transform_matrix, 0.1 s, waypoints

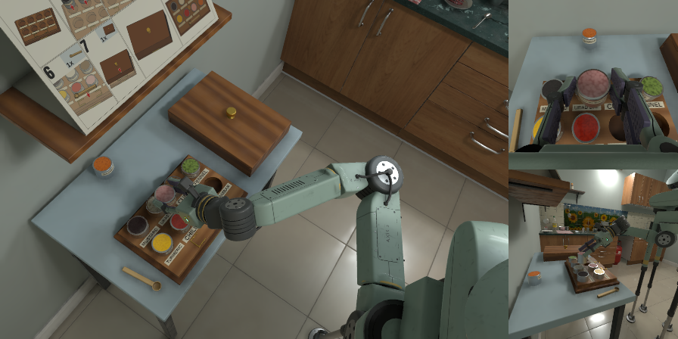R 764 -171 891, 77 -22 -59, -28 -96 0, 51. Base. Camera 535 190 1775, 5 -50 -86, -94 -32 13
matrix: 0.569 -0.279 0.773 0.764 -0.167 -0.960 -0.224 -0.171 0.805 -0.001 -0.593 0.891; gripper: 0.051
base: 0.000 0.000 0.000

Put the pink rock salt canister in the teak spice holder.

matrix: 0.565 -0.309 0.765 0.720 -0.185 -0.951 -0.247 -0.198 0.804 -0.002 -0.594 0.883; gripper: 0.042
